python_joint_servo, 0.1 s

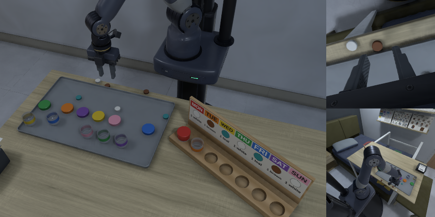R joints 40 27 109 0 43 -43, 328 -226 68, 0 0 -100, -4 100 0, 40. Torso joints 505. Base. Camera 1118 302 871, -63 -24 -74, -34 94 -1
arm.servo_j([0.700, 0.480, 1.910, 0.001, 0.748, -0.743])
arm.gripper.move(0.040)
torso.move(0.505)
base.move(0.000, 0.000, 0.000)

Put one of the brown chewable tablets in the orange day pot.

arm.servo_j([0.706, 0.500, 1.912, -0.002, 0.724, -0.748])
